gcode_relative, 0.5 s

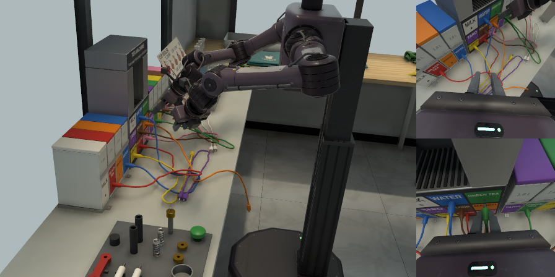R 602 7 939, 67 0 -74, 0 -100 0, 14. L 443 300 1014, 43 -51 -74, -77 -64 0, 24. Base. Camera 183 1608 1620, 11 -89 -44, -99 -15 5

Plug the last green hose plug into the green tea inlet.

T1 G91 G1 X26.1 Y0.2 Z0.8 A-0.1 B-0.7 C0.0 S0.3
T2 G91 G1 X-1.2 Y0.0 Z0.9
